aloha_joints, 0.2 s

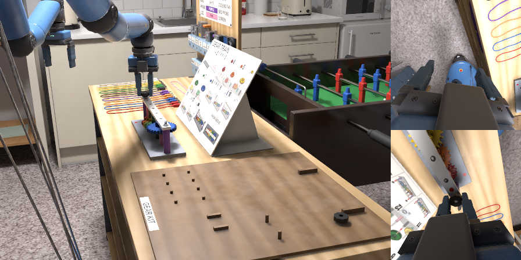R joints -42 41 44 0 -85 167, 508 173 113, 0 0 -100, -82 57 0, 28. L joints 50 12 101 0 -113 -13, 350 538 174, 0 0 -100, 60 -80 0, 94. Torso joints 789. Base. Camera -214 -1207 524, 52 78 -34, 83 -56 -3
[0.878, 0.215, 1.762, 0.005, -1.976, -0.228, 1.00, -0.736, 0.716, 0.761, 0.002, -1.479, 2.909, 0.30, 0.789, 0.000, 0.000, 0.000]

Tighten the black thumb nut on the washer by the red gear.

[0.878, 0.215, 1.762, 0.005, -1.976, -0.228, 1.00, -0.736, 0.716, 0.764, 0.003, -1.483, 2.908, 0.44, 0.789, 0.000, 0.000, 0.000]
